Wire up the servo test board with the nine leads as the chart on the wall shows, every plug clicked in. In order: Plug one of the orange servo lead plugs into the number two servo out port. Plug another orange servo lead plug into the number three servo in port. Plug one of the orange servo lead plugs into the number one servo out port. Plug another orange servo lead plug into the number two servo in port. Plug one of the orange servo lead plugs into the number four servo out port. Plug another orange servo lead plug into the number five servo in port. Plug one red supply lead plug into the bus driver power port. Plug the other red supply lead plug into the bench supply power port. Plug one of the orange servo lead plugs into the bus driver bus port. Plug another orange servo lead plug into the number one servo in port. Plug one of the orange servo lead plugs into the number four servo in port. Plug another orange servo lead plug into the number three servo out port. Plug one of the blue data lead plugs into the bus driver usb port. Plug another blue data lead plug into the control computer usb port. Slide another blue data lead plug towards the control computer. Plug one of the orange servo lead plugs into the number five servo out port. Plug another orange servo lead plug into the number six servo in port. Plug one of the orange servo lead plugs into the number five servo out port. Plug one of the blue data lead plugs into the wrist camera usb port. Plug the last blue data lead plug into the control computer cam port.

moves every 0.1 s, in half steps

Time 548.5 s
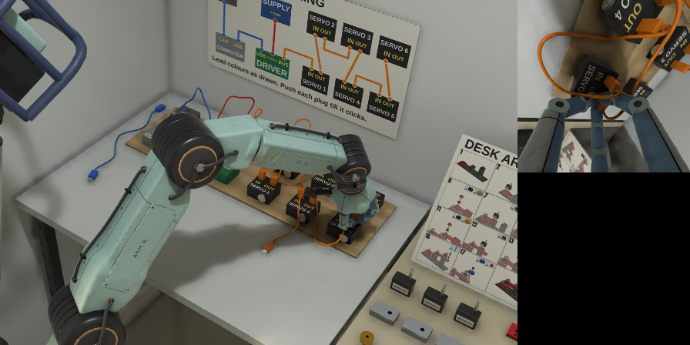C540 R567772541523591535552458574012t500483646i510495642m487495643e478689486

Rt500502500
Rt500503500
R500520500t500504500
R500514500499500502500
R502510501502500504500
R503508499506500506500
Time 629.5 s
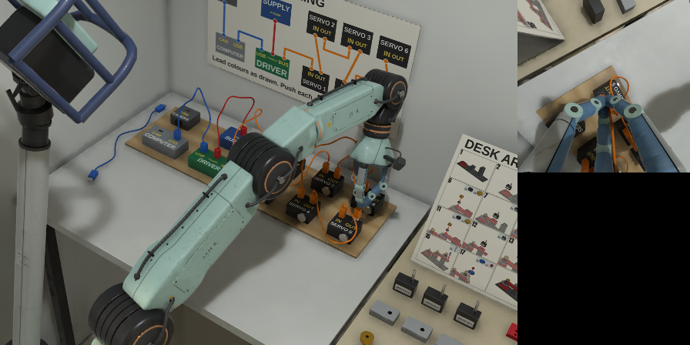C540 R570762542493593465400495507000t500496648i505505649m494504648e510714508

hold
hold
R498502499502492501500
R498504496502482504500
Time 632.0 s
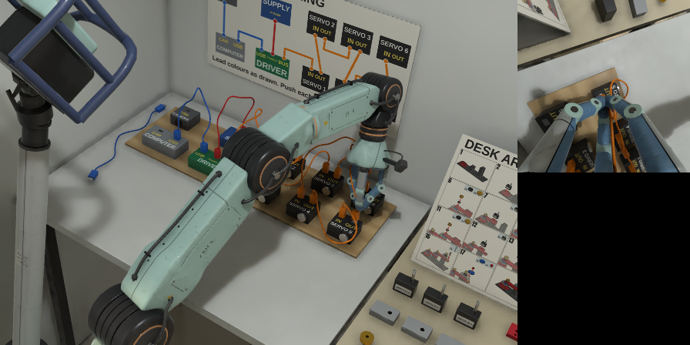C540 R570764542495594465401491491000t500496648i505505649m494504648e508710507

R502500504
R501502503
R500504500
R499504497
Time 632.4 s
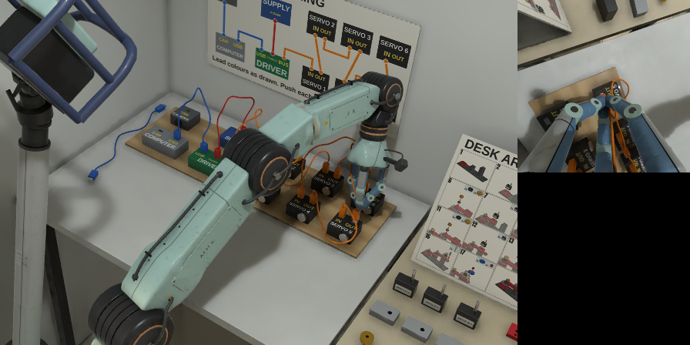C540 R570764542495594465401492491000t500496648i505505649m494504648e508711507

R500504496
hold
R501504498
hold
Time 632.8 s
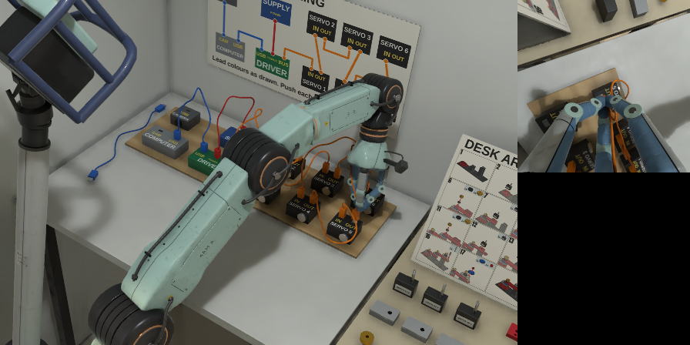C540 R570764541495594465401491491000t500496648i505505649m494504648e508710507

hold
hold
R496500502494498491500
R492500502489498484500
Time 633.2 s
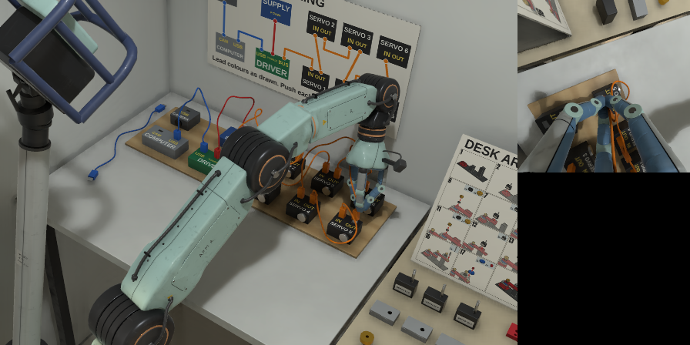C540 R570764542499593462401495490000t500496648i505505649m494504648e507709507

R488500504488500481500
R491502504488500481500
R495502501490500489500
R498502499493500500500
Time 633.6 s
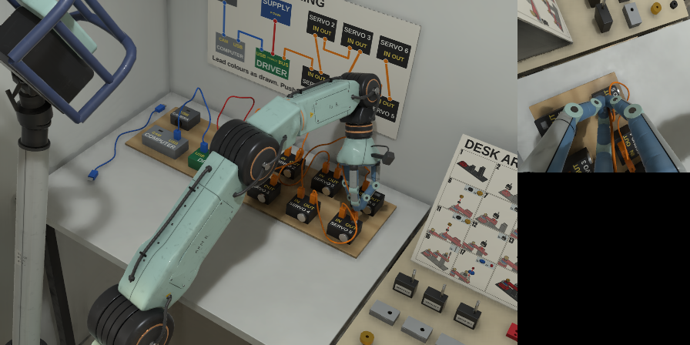C540 R568764542508589455401504491000t500496648i505505649m494504648e502707508

R501502498493502503500
R499504497493502503500
R498504499495500504500
R499504497495500504500
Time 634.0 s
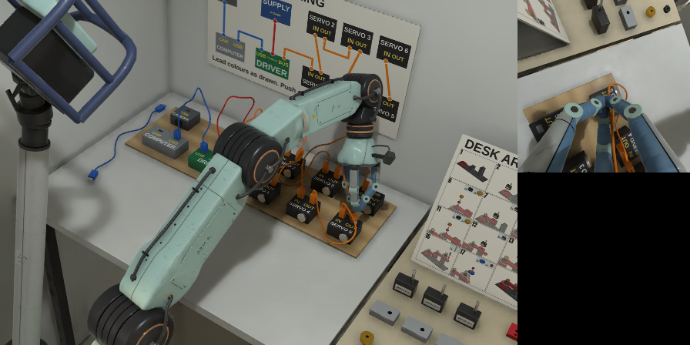C540 R568765541505587451400501491000t500496648i505505649m494504648e504709510

R501502498
hold
R500500500
hold
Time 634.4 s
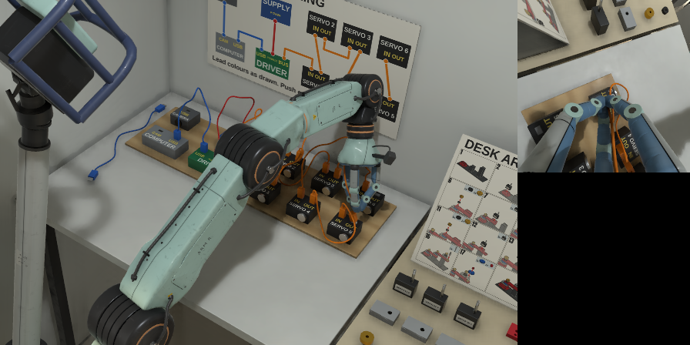C540 R568765541505587451400501491000t500496648i505505649m494504649e504710511

R500500500502500501500
R504500498506500506500
R507502497513500510500
R509502496514500511500
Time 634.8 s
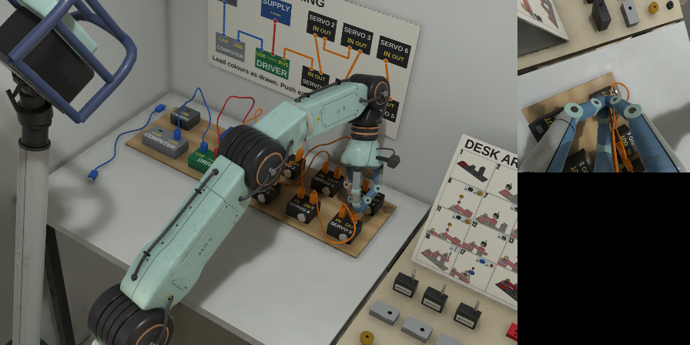C540 R569765541500590456400496491000t500496648i505505649m494504649e505710509

R508500495513500513500
R508502495515500514500
R507502497515500514500
R505502496513500510500
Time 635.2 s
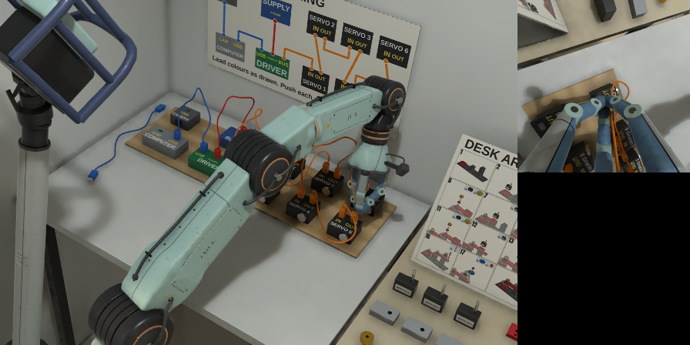C540 R570765540492593465401488490000t500496648i505505649m494504649e508711507

R504502498510500506500
hold
hold
hold
